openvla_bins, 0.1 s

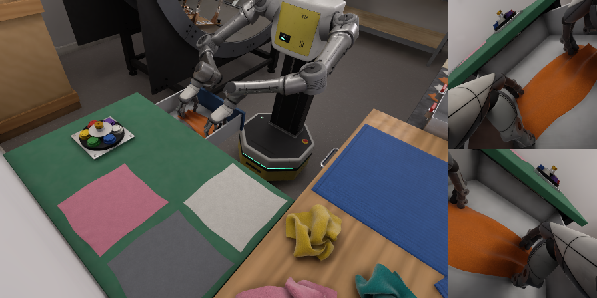R -185 -194 1420, -6 70 71, -76 43 -48, 62, tips 12 14 134, 25 90 135, 6 93 135, -11 44 67. L -41 -91 1330, -6 70 71, 78 -41 47, 87, tips 10 1 134, 25 -102 135, 6 -102 135, -11 -44 71. Base. Camera 1593, 6 -70 -71

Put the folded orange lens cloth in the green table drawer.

128 127 126 128 128 128 150 128 128 128 128 128 128 128 128 128 128 128 128 128 127 126 128 128 128 211 128 128 128 128 128 128 128 128 128 128 128 128 128 128 128
